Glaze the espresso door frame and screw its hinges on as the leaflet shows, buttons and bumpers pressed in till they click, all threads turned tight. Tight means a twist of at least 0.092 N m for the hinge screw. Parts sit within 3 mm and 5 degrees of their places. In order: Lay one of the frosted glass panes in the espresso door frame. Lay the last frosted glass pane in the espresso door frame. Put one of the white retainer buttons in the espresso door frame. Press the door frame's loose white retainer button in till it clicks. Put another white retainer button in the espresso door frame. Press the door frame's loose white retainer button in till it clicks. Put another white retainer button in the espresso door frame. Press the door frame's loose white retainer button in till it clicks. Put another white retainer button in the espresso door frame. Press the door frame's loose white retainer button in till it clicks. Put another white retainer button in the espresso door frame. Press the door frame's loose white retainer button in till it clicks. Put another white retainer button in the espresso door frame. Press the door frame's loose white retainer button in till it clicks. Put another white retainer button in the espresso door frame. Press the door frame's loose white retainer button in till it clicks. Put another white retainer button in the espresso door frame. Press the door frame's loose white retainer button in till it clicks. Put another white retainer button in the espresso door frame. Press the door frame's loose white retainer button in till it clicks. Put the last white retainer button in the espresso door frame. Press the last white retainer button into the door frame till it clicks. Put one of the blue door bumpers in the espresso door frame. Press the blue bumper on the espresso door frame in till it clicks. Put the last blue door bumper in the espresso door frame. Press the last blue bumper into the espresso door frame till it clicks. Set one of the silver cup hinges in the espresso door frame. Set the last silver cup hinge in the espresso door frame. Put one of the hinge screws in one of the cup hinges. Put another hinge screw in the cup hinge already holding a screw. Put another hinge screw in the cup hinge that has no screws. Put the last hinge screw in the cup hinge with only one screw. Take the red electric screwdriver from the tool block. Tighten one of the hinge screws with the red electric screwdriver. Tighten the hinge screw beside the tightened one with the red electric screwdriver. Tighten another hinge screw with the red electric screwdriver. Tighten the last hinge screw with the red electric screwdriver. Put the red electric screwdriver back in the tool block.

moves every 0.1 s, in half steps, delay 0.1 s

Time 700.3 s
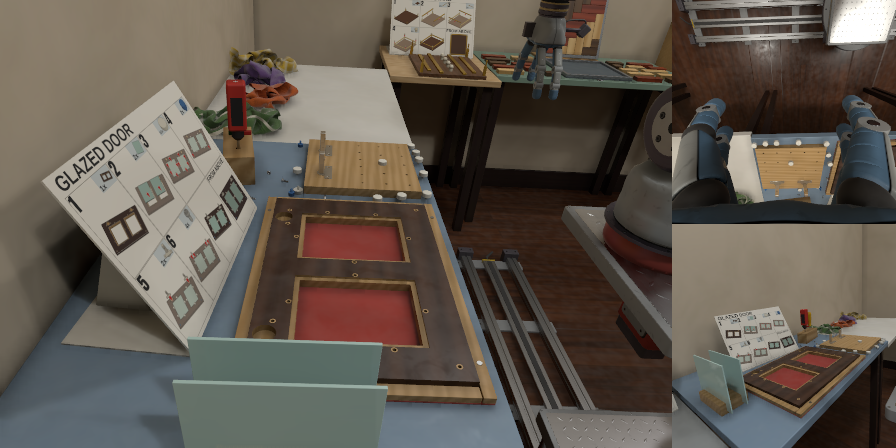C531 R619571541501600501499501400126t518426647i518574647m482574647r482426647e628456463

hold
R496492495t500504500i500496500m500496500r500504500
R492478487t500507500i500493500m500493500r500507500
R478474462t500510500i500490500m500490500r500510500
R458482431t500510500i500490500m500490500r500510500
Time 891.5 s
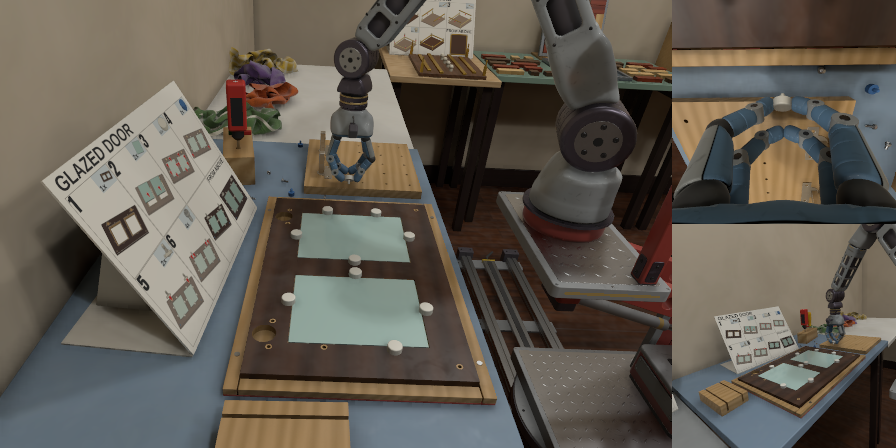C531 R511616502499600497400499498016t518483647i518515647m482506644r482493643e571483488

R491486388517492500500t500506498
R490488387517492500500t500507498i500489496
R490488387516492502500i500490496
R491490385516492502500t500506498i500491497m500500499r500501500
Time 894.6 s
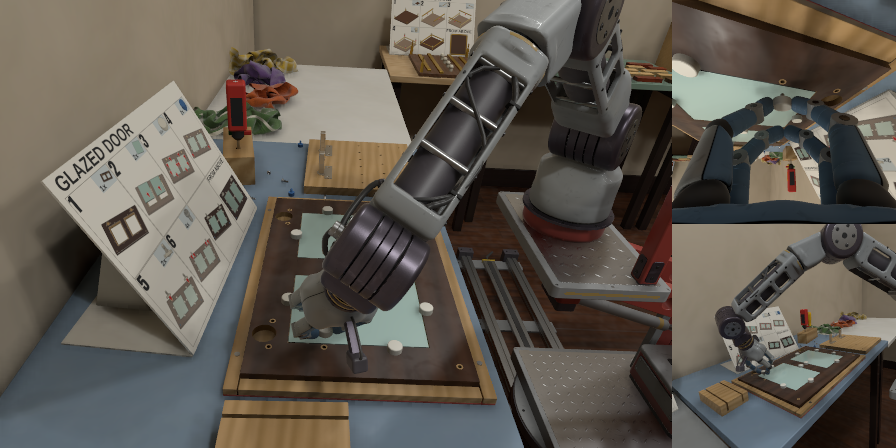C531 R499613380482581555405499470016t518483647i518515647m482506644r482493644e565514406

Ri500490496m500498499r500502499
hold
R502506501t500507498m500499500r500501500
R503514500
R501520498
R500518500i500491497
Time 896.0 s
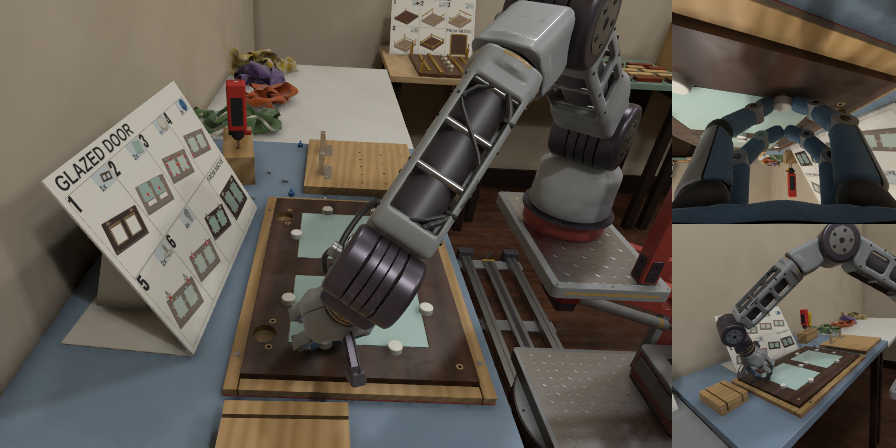C531 R499618380482581555405499470016t518483647i518515646m482507644r482492644e564517405

hold
Rr500503499
Rr500503499
Rt500504499i500494498m500498500r500502500
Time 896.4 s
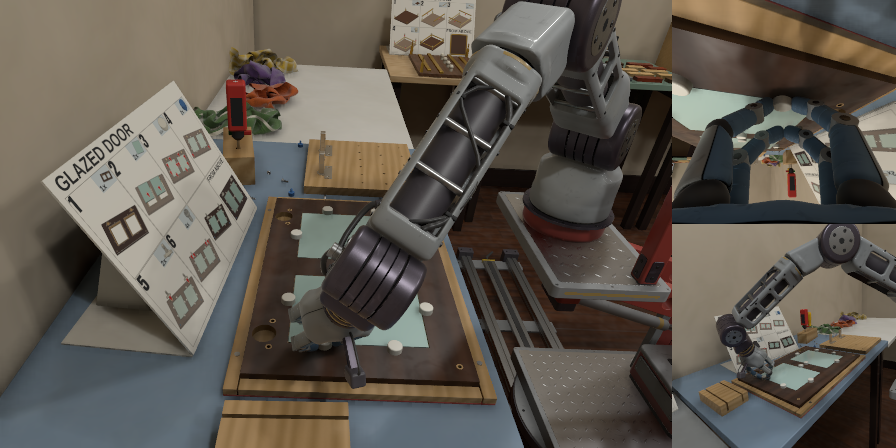C531 R499618379482581555405499470016t518483647i518515646m482506643r482493643e564517404

Rt500501500i500500501m500500501r500501500
Rt500499500i500501500m500501500r500499500
hold
Rt500500499i500502500m500501499r500499499
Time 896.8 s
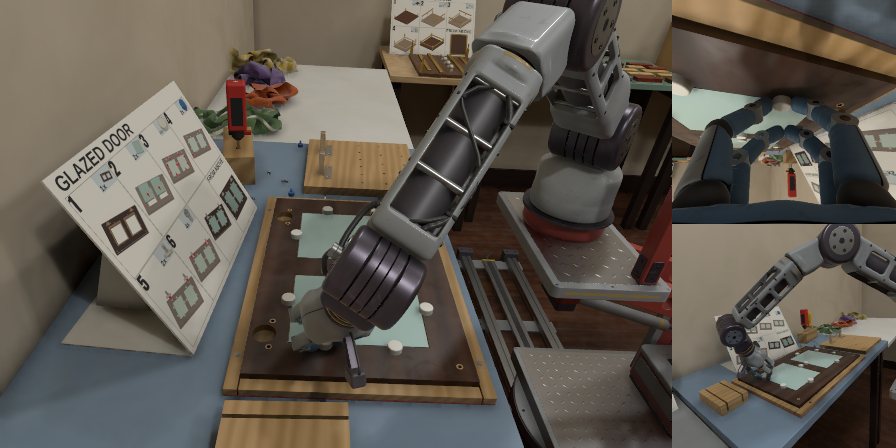C531 R499618379482581555405499470018t518481647i518515646m482507644r482492644e564517404

Rt500499499i500502500m500502499r500498499
Rt500495499i500507500m500506500r500494500
Rt500495500i500508501m500511502r500490502
Rt500497500i500509501m500511503r500490503
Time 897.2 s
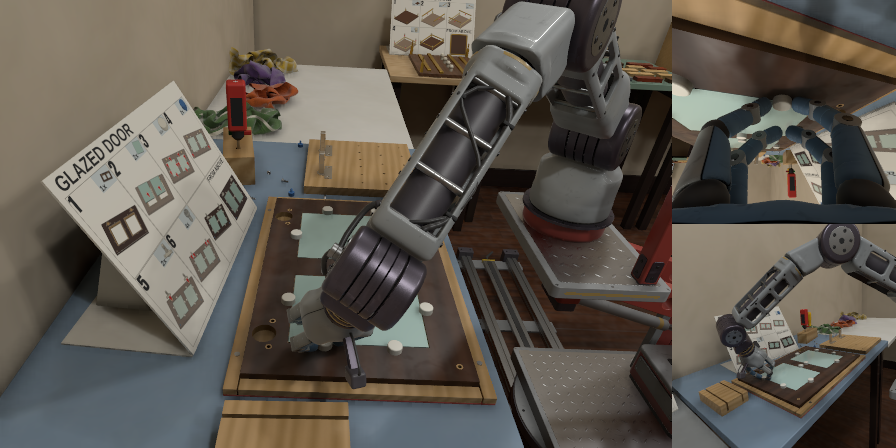C531 R499619379482581555405499470024t518478646i518517646m482510643r482489643e564517404

Rt500501500i500507501m500509502r500492502
Ri500507501m500505501r500495501
Rm500503501r500497501
hold
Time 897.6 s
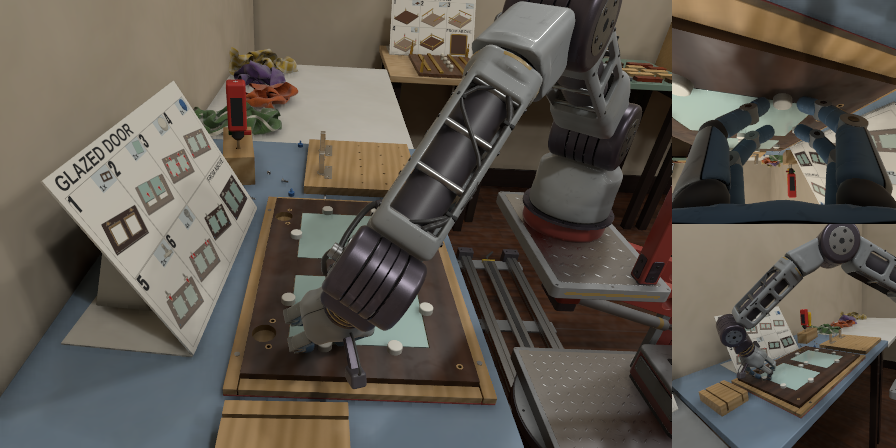C531 R499618379482581555405499470030t518477646i518523646m482521646r482479646e564517404

hold
R500492500i500503501
R502482501
R503480502i500499501
R509484504i500497500
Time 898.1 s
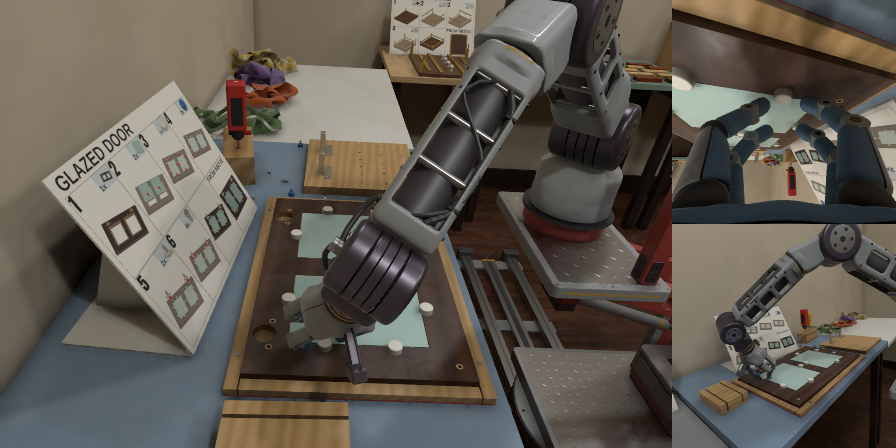C531 R500616380482581555405499470033t518478646i518526647m482522647r482478646e564516405

R520492507i500496500
R530498509
R524506507
R514512505
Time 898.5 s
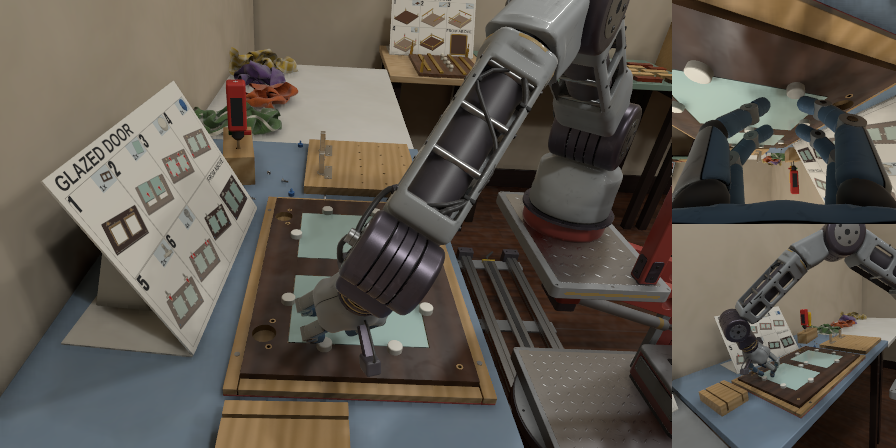C531 R504615381482581555405499469029t518478646i518523647m482522647r482478646e567513406

R503516502
R502518501
R502518501
R502516501
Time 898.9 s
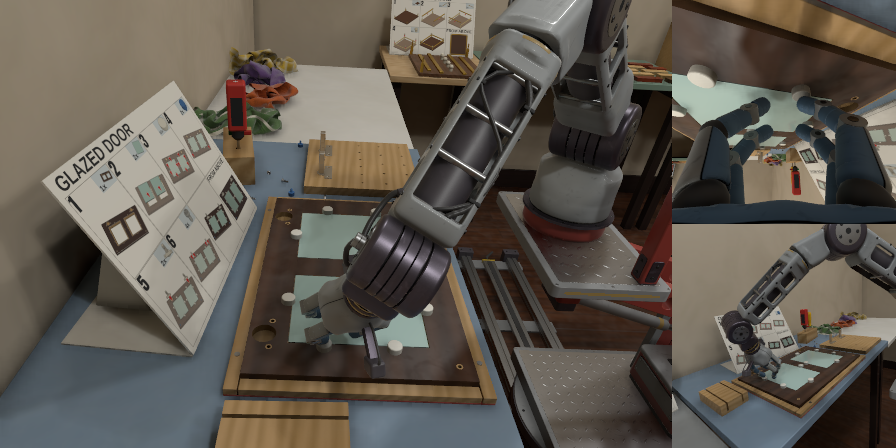C531 R505616381481581555405498470029t518478646i518522646m482522647r482478646e567512406

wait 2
R503496502t500502500i500499501m500498500r500502500
R500476510501502496500t500501500m500497499r500503499
R493460544496512495500t500505499i500493498m500492498r500508498
R483456582491522496500t500508498i500488496m500487496r500513496
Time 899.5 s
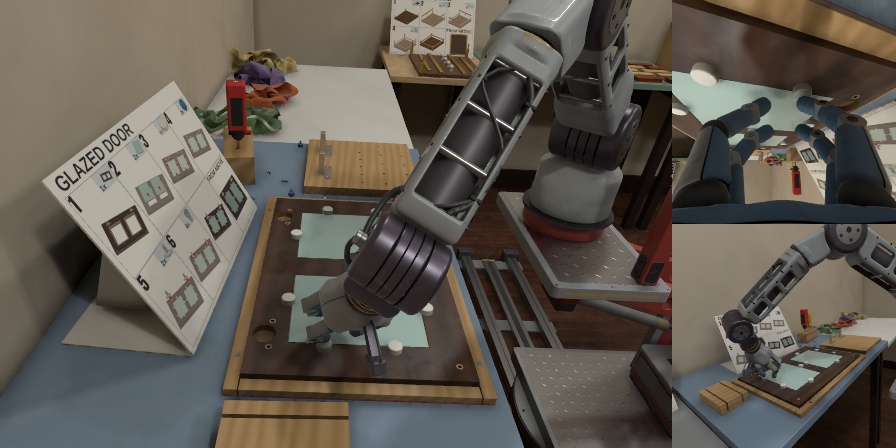C531 R505615382482582555405499470027t518479646i518522646m482520646r482480646e568511407

R480464606490526497500t500500501i500500501m500501501r500499501
R480474611490528497500t500499501i500501501m500502501r500498501
R480482614490528497500t500496501i500505502m500507502r500493502
R479486615488528499500m500504501r500496501
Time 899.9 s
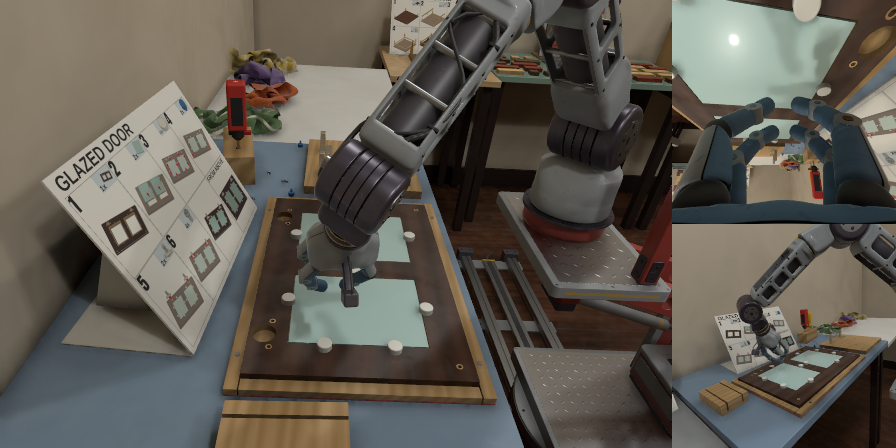C531 R502607401492586551401499487020t518482646i518517646m482516646r482484645e566501421

R481488616488528499500t500499500
R481490616488530499500
R479492615487528501500
R479494615489528502500
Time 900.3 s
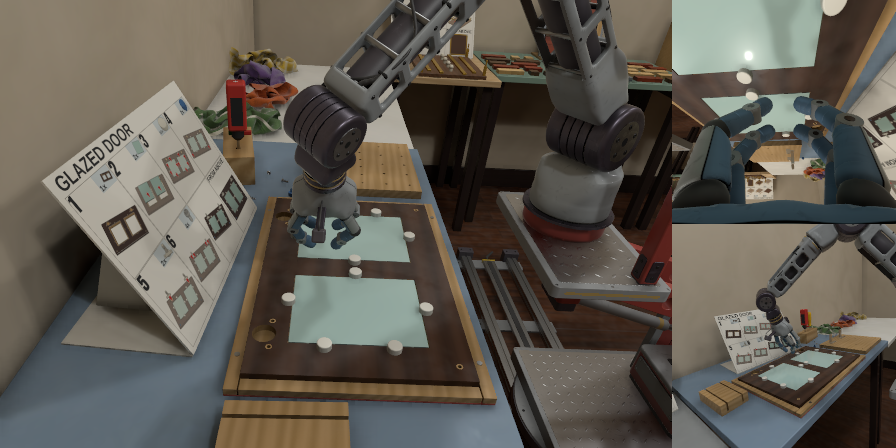C531 R498605425503590544400500507023t518480646i518519646m482519646r482481646e563494436

R479494615489528502500
R482496615489528502500
R482496615489528505500
R482498615489528505500
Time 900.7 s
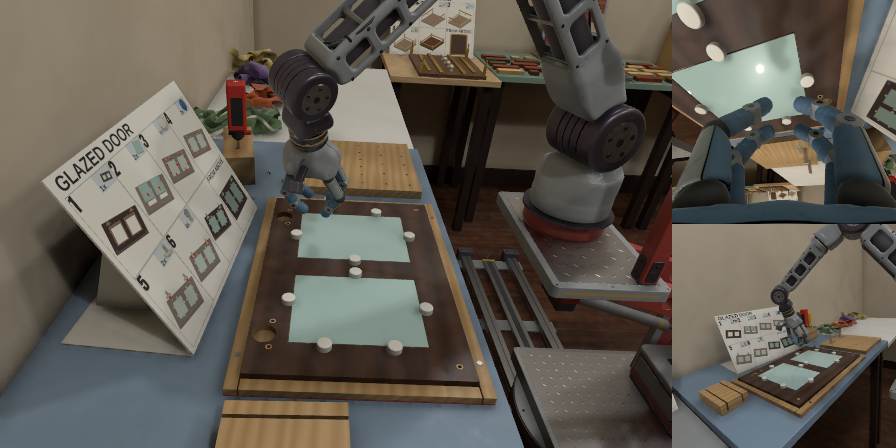C531 R494604449509593535404500527023t518480646i518519646m482519647r482481646e561490451

R479498615489528505500
R479500615489528505500
R481502616491528506500
R482502615491528506500
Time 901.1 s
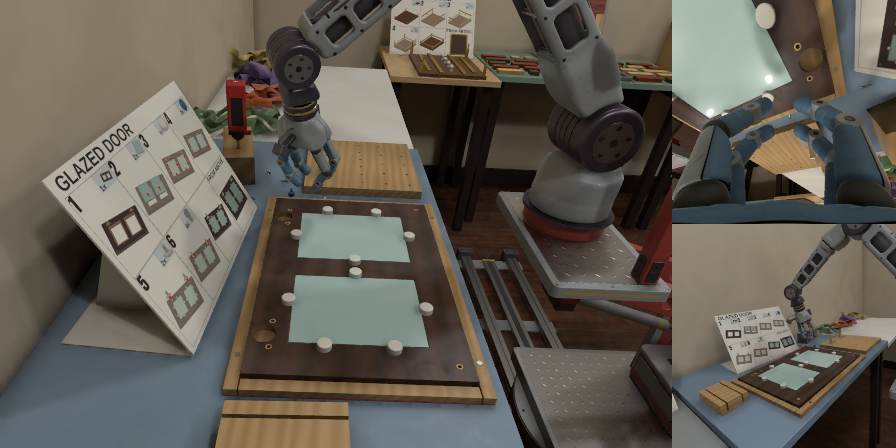C531 R491604472512596525411500546023t518480646i518519646m482519647r482481646e560489465

R482504615490528507500
R479504615490528507500
R481504616491528509500
R482506615491528509500
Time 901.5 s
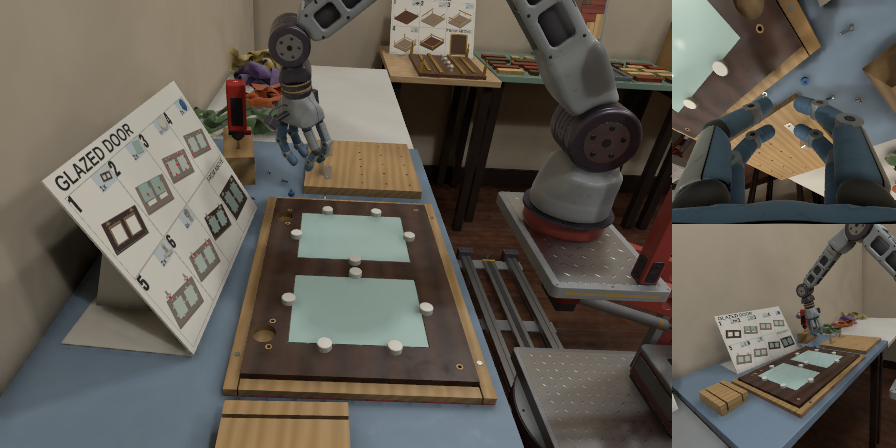C531 R487604496512598515422500563023t518480646i518519646m482519647r482481646e558491478

R482506615493528510500
R479508615493528510500
R482510615493528510500
R482512615493528510500
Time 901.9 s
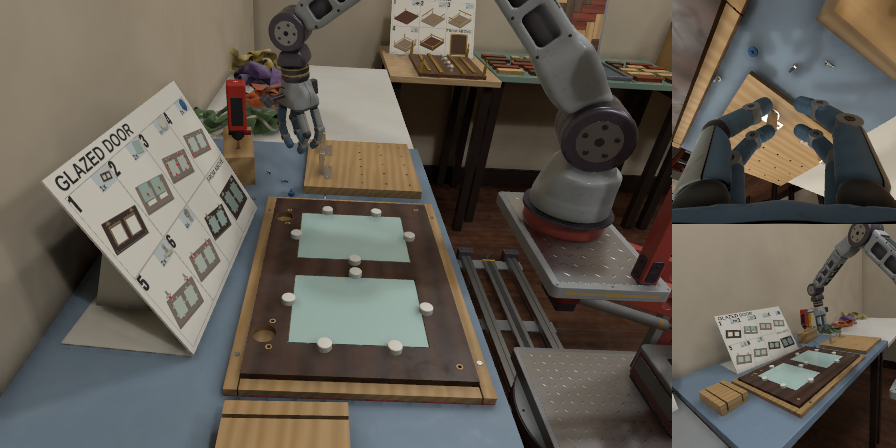C531 R483606520508599507436500577023t518480646i518519646m482519647r482481646e556495492

R482512615495528511500
R482516615495528511500
R483518613496528512500
R483526610497528510500
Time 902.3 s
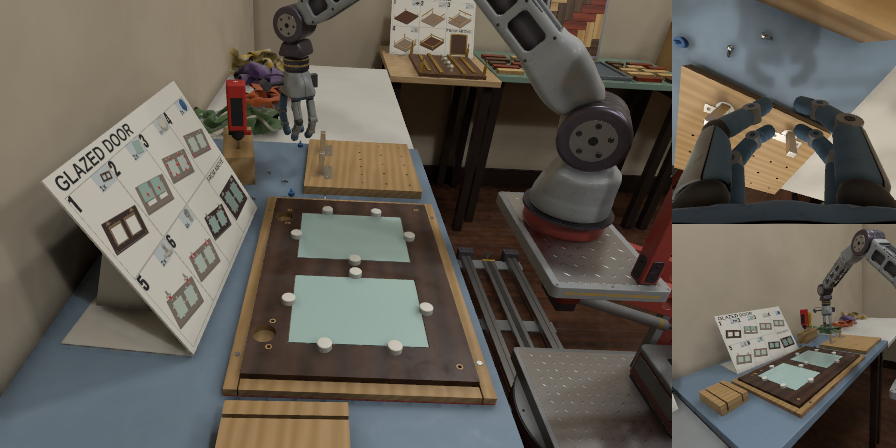C531 R480608543501600501453500588023t518480646i518519646m482519647r482481646e554502506

R484532602497526510500
R486540588497522510500
R491538557499516509500
R496534527499508504500
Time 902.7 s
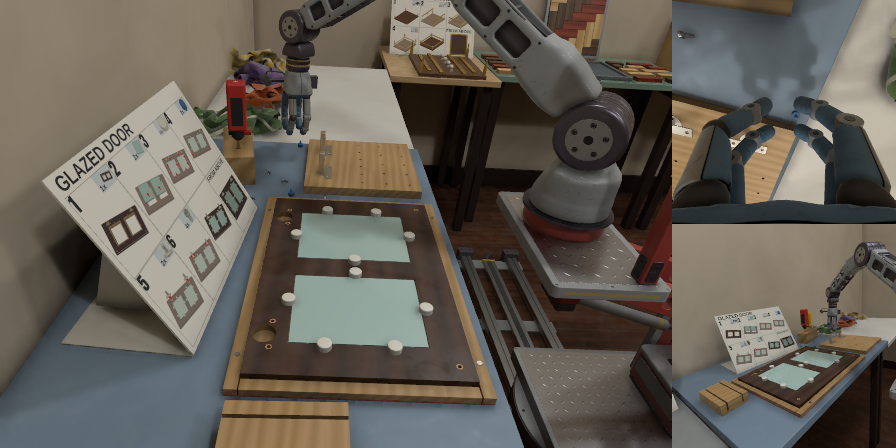C531 R477614564494600499470500596023t518480646i518519646m482519647r482481646e552512519

R498520506
hold
hold
hold
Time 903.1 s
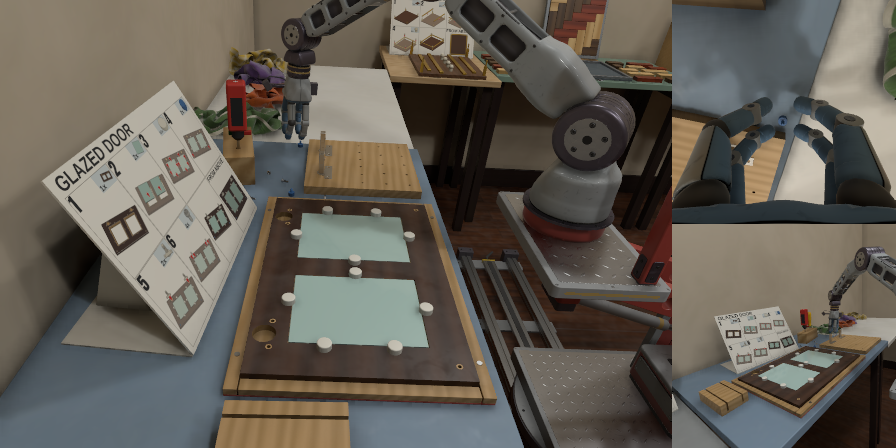C531 R476619568492600498474500597023t518480646i518519646m482519647r482481646e551515521

R502516497501502498500
R505532496
R504540498
R503532500
R500520500
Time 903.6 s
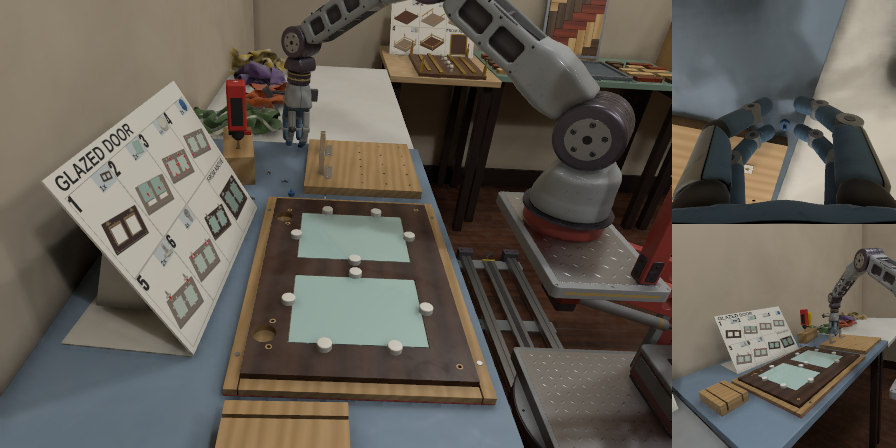C531 R477624568493600499475499597023t518480646i518519646m482519647r482481646e550517522

hold
Rt500501500i500499500m500499500r500501500
Rt500504500i500496500m500496500r500504500
Rt500505500
Ri500496500m500496500r500504500
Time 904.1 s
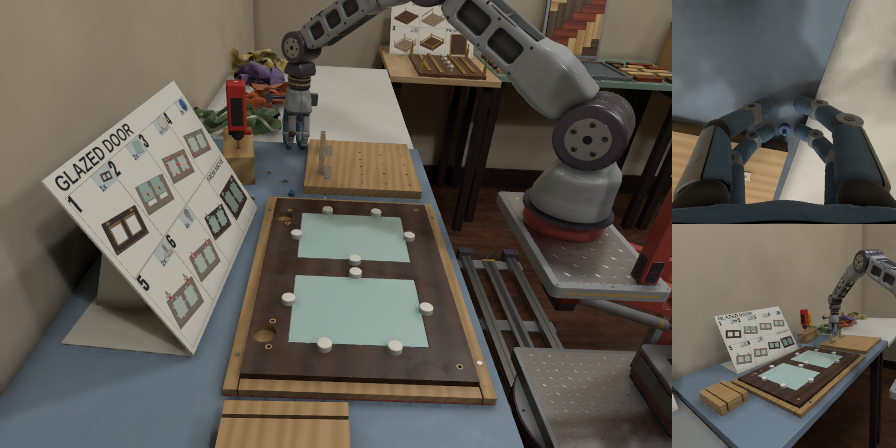C531 R477626568493600499475499597021t518481646i518518646m482519646r482481646e549518522

Rt500504500i500496500m500496500r500504500
Rt500504500i500496500m500496500r500504500
Rt500504500i500496500m500496500r500504500
Rm500496500r500504500
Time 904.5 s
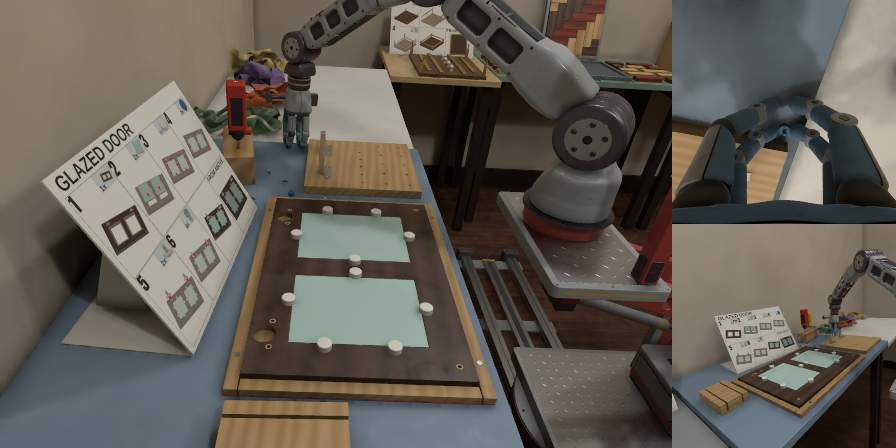C531 R477626568493600499475499597010t518487646i518513646m482515646r482485646e549518522

Rt500501499i500497499m500496499r500504499
Rt500503498i500495497m500493497r500506497
Rr500506497
Rt500504499i500495498m500492497r500508497
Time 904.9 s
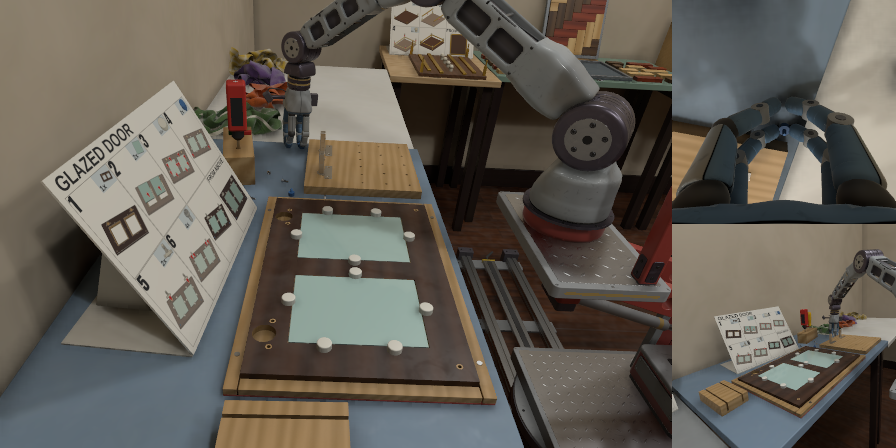C531 R477626568493600499475499597002t518491645i518508644m482513646r482487646e549518522

Rt500502500i500497500
Rm500493498
hold
R500500500
R500488500
R500474500
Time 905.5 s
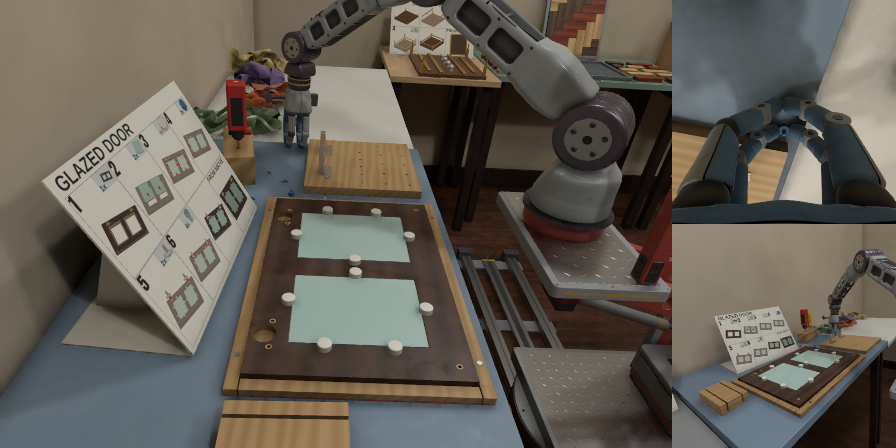C531 R477626568493600499475499597000t518492645i518506644m482513646r482487646e549518522

R500456500r500507498
R500446500500500503500
R505438496499498509500
R510438493494496518500
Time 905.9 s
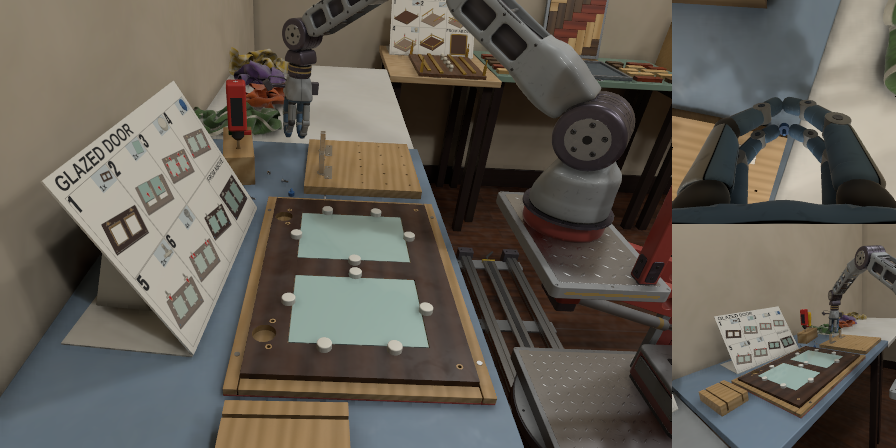C531 R477617567492600499475499597000t518492645i518506644m482513646r482487646e551514521

R523448482491494526500
R534458473488494533500
R543468464488492538500
R545476461488492538500
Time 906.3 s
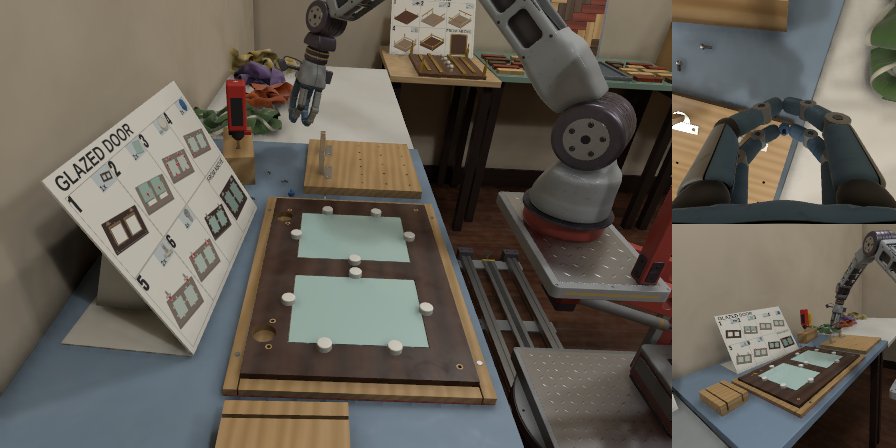C531 R481606563472596493471499596000t518492645i518506644m482513646r482487646e562501518

R543484460487492535500
R545488461486492534500
R543492460484492536500
R543494460484492536500
